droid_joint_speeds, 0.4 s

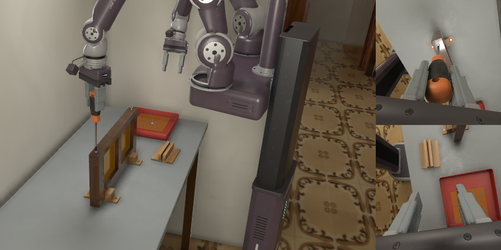R joints 27 40 17 101 30 41 25, 388 -271 313, -8 41 -91, 98 19 0, 57. L joints 22 14 32 106 0 28 -133, 373 318 375, 0 1 -100, 93 -36 0, 33. Torso joints 936. Base. Camera -326 1354 928, 32 -84 -44, -92 -39 8

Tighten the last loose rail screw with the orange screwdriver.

[0.00, 0.01, 0.00, -0.01, 0.00, 0.00, 0.00, 0.40, -0.19, -0.07, -0.02, 0.04, 0.02, 0.05, 0.79, 1.00, 0.000, 0.000, 0.000, 0.000]
